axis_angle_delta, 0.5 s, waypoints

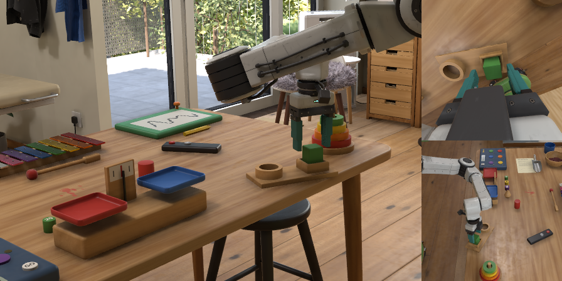R 700 -171 76, 0 0 -100, -43 -90 0, 66. Camera -252 1137 549, 67 -69 -27, -72 -69 -4

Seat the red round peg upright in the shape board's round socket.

position: 6.7 7.8 3.6; rotation: 0.81 0.57 0.17 0.2
